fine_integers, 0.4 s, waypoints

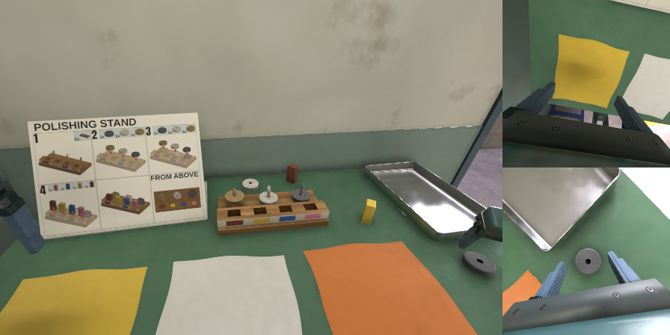R 399 -558 55, 29 -17 -94, -50 -87 1, 77. L 368 333 209, -1 0 -100, 1 -100 0, 110. Base. Head -6 31. Camera 119 -9 468, 85 -9 -52, -10 -99 0
39906,-55821,5491,29025,-7765,5006,7726,36811,33275,20935,31406,107,-91,11000,0,0,0,-1008,5493

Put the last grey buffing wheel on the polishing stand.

39848,-55842,1551,29026,-7765,4996,7726,36813,33250,20926,31406,107,-92,11000,-5,-2,0,-1003,5510
